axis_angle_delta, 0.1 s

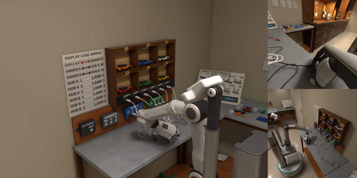R 456 -205 12, 25 -44 -86, -87 -50 0, 0, tips 25 51 154, 26 81 156, 10 64 90, -14 61 80, -31 59 73. Base. Camera -479 896 835, 73 -62 -31, -66 -75 -4

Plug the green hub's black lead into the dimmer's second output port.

position: -0.2 0.1 -1.4; rotation: 0.56 0.38 -0.74 0.7; thumb: 0.1 0.9 -0.4; index: 0.1 -1.0 -0.4; middle: 0.0 0.0 -0.1; ring: -0.1 0.1 -0.1; little: 0.1 0.0 0.1
base: 0.0 0.0 0.0
